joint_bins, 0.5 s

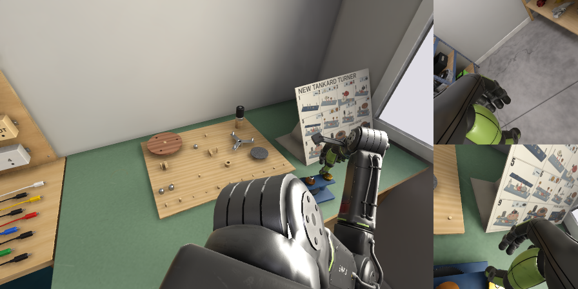R joints -34 14 110 104 39 -87 -5, -123 -669 84, 2 -1 -100, 9 -100 1, 32, tips 28 23 124, 24 70 125, 6 70 125, -10 40 66, -21 39 60. L joints -47 58 93 132 68 -109 41, 223 534 284, 0 0 -100, -71 -71 -1, 41, tips 15 -19 124, 21 -75 125, 4 -75 125, -13 -75 121, -28 -76 109. Torso joints 465. Base. Head -70 40. Camera 50 -78 594, 26 -72 -64, -94 -34 0

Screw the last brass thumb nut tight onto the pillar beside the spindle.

129 116 133 142 133 124 125 70 122 127 127 128 128 128 128 128 128 128 128 128 128 128 128 128 128 127 128 127 129 128 107 128 128 128 128 128 128 128 128 128 128 128 128 128 128 128 128 128 128 128 128 128
